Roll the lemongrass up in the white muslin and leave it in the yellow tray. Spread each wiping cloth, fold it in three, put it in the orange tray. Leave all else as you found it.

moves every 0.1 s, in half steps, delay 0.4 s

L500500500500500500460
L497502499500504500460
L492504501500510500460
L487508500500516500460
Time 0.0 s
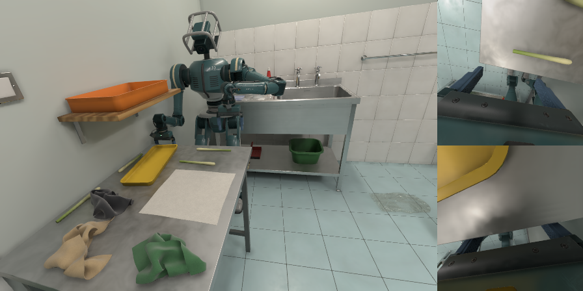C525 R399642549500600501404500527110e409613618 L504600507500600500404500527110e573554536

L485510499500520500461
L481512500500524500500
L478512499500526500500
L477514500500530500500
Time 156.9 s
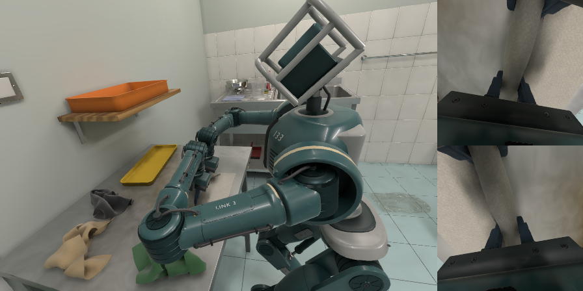C525 R467625426471595508408470526030e509578492 L460625398472595509592530474030e465578319

R494496502507500521500 L494496502507500521500
R494496502507500521500 L494496502505500521500
R494496502507500521500 L494496500505500521500
R492496503505502520500 L494494502505502521500
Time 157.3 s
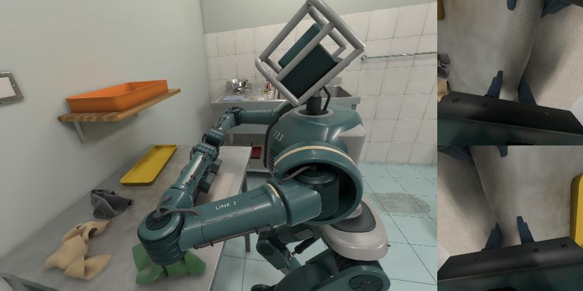C525 R466624427457590512414455524030e510577493 L458624399458590512586544476030e465577319

R492496503505502520500 L494494502505500521500
R493496504507500521500 L494496502505500520500
R494496502507500521500 L494498502507500521500
R494496502507500521500 L494496500507500521500
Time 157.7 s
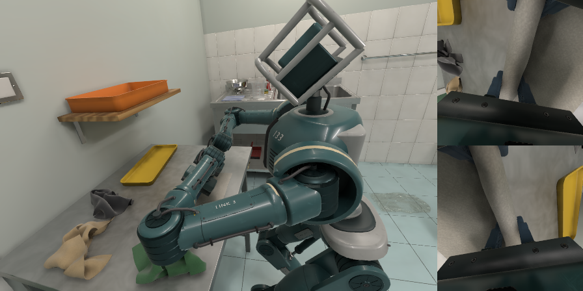C525 R464623427444581516422442522030e509577492 L457623399444581516578558478030e465577318

R494496502505500521500 L494496500505500521500
R495496504505500521500 L494496502505500521500
R494496502506500519500e494496496 L494496502505500521500
R494496502506500519500 L494496500505500520500
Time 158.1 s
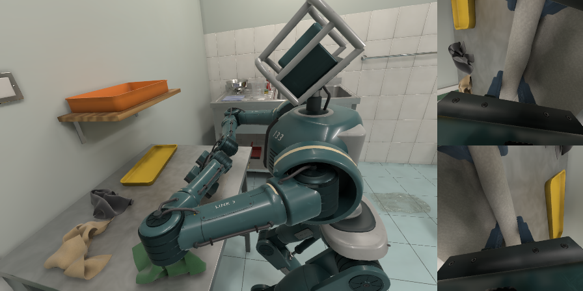C525 R463623427432571519432429519030e509578492 L456622400432571520568570481030e465579319

R492496503507500521500 L494496500506502519500
R495496504507500521500 L494496502507500521500e498498507
R494496502506500519500 L494496500505500521500
R494496502504502518500 L492496501505500520500
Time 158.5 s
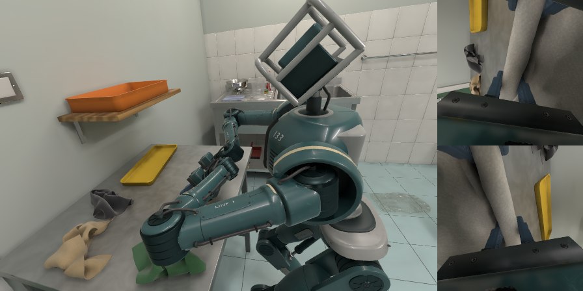C525 R462622428422559522443419516030e508578490 L455621400422559522557581484030e465581320

R494496502506502517500 L494498500503500516500
R497496503505500515500 L496496501505500513490
R497496503503500514500 L498496501505500513500
R496498501504500511500 L496496501505500513510
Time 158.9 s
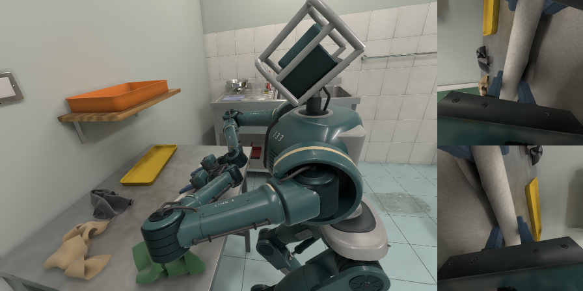C525 R460621428414546524456411513030e507580489 L453620400415546525544589487029e465581322

R496498501503500509500 L496498501502500512500
hold
L500500500501500502496
L500500500500500500496
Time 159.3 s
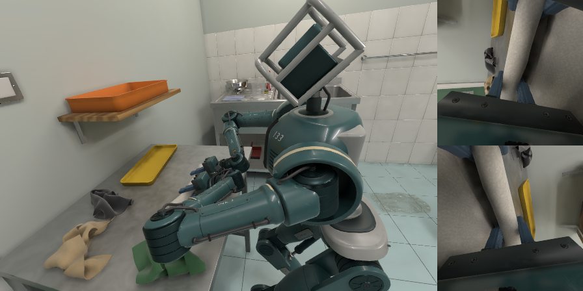C525 R459620428410536525466407510030e506581487 L452619401410536526535593490027e465582323

R500500500 L500500500500500500496
L501500502500500500496
L500500500
L500500500500500500497
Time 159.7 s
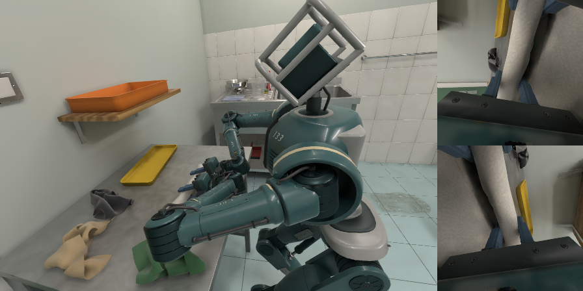C525 R459620428409534525468406509029e506581487 L452619400409533526532594490034e465583323

hold
hold
hold
R500500500500500500506
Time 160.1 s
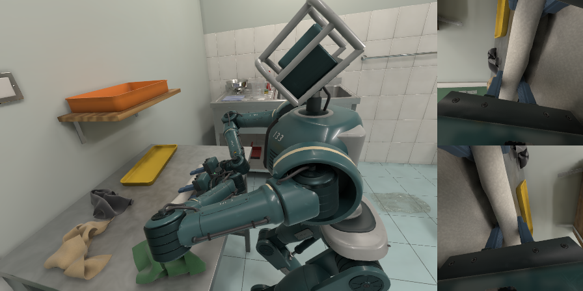C525 R459620429409534525467406509030e506581487 L452619401409533526532594490029e465583323

hold
L500500500500500500496
L500500500500500500490
hold
hold
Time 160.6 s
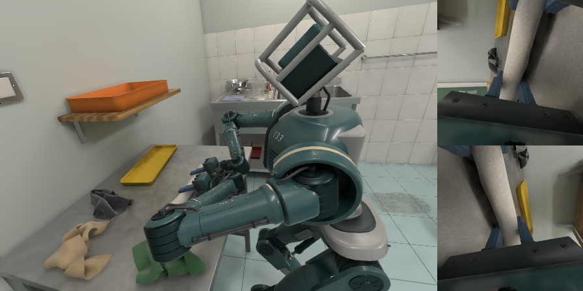C525 R459620429409534525467406509029e506581487 L452619401409533526532594490029e465583323

hold
hold
hold
hold
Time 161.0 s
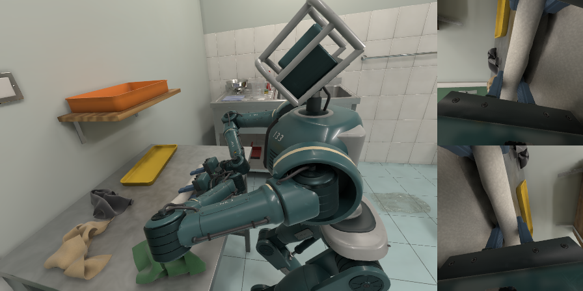C525 R459620429409534525467406509028e506581487 L452619401409533526532594490028e465583323

hold
L500500500500500500514
hold
hold
hold
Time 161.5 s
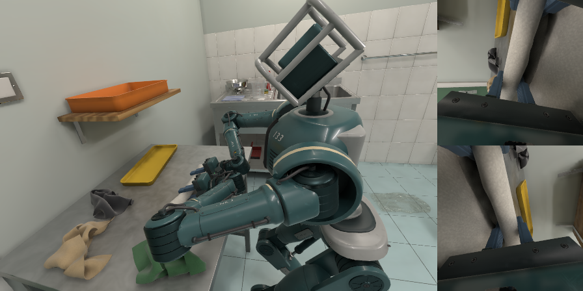C525 R459620429409534525467406509028e506581487 L452619401409533526532594490028e465583323

hold
hold
hold
hold
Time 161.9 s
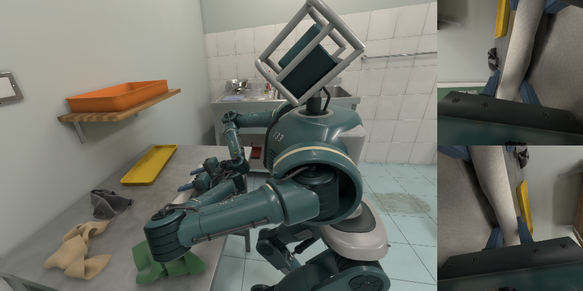C525 R459620429409534525467406509028e506581487 L452619401409533526532594490042e465583323

L509496497
L521490493
L529488492
L531488492
L529488492499498498500
L523490492
